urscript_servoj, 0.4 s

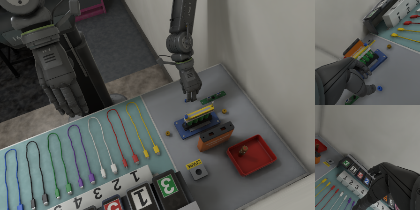R joints 137 5 -113 101 -84 67 -87, 468 74 379, 0 0 -100, 100 0 0, 81, tips 13 -10 103, 18 89 104, 3 90 105, -11 90 102, -24 88 86. L joints 45 91 -84 119 27 -31 66, 396 397 58, 0 1 -100, -100 0 0, 24, tips 13 -21 104, 20 -58 106, 5 -58 105, -8 -33 55, -18 -33 50. Torso joints 783. Base. Camera 805 148 774, -50 16 -85, 39 92 -6
servoj([2.3878, 0.0864, -1.9718, 1.7618, -1.4642, 1.1624, -1.5222]) # right
rq_move(0) # right
set_thumb([0.013, -0.010, 0.103]) # right
set_index([0.018, 0.089, 0.104]) # right
set_middle([0.003, 0.090, 0.105]) # right
set_ring([-0.011, 0.090, 0.102]) # right
set_little([-0.024, 0.088, 0.086]) # right
servoj([0.7767, 1.5946, -1.4610, 2.0851, 0.4699, -0.5473, 1.1598]) # left
rq_move(179) # left
set_thumb([0.013, -0.021, 0.104]) # left
set_index([0.020, -0.058, 0.106]) # left
set_middle([0.005, -0.058, 0.105]) # left
set_ring([-0.008, -0.033, 0.055]) # left
set_little([-0.018, -0.033, 0.050]) # left
set_torso([0.783])
set_base([0.000, 0.000, 0.0000])

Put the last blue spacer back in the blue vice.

servoj([2.3886, 0.0865, -1.9717, 1.7631, -1.4643, 1.1627, -1.5213]) # right
servoj([0.7392, 1.5683, -1.4937, 2.0429, 0.3573, -0.5082, 1.2523]) # left
rq_move(178) # left
set_middle([0.005, -0.057, 0.105]) # left
set_little([-0.017, -0.033, 0.049]) # left
set_base([0.000, 0.000, -0.0002])
